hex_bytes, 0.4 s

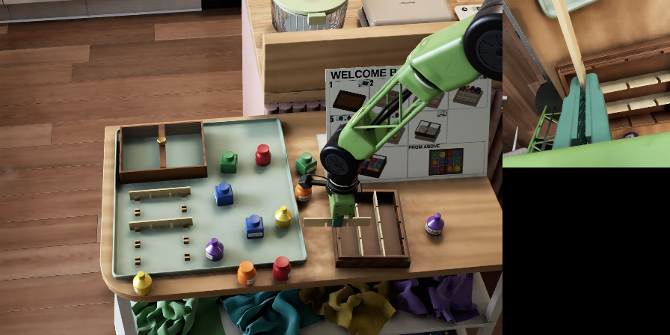R 197 1342 1100, -1 100 0, -2 0 100, 3. Base. Camera 1436, 0 72 69, 100 0 0

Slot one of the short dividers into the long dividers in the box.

45B83C991800814848FFF800800800
